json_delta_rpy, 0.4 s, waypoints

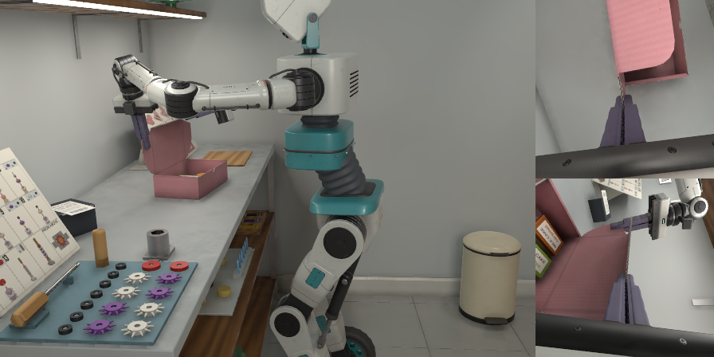R 529 -68 243, 55 82 -16, 29 0 96, 2. L 572 170 182, -2 -24 -97, -100 1 2, 2. Base. Camera -322 1683 512, 30 -92 -25, -95 -30 -3

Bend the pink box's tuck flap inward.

{"right": {"position": {"x": -1.6, "y": 0.7, "z": -13.5}, "rotation": {"roll": -0.2, "pitch": -19.8, "yaw": -0.2}, "grip": 0.00}, "left": {"position": {"x": -0.6, "y": -0.5, "z": 0.0}, "rotation": {"roll": -0.2, "pitch": 0.3, "yaw": -0.1}, "grip": 0.00}}
